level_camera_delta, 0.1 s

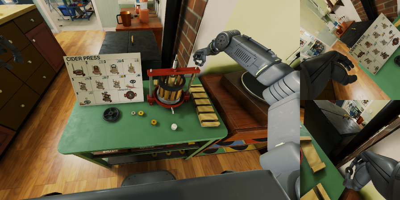R 282 377 572, 0 100 0, -35 0 94, 9, tips 14 24 90, 15 54 91, 5 37 53, -8 34 48, -18 34 43. L -439 198 309, 0 100 0, -10 0 -99, 20, tips 12 -23 105, 20 -55 106, 5 -56 105, -8 -33 56, -18 -33 50. Base. Head -6 52. Camera 539, 0 78 62, 100 0 0

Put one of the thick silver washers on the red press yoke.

R482451459499499500491t500506497i501493497m500500500r500500500l500500500 L500500500500500500501t500500500i500501500m500500500l500500500
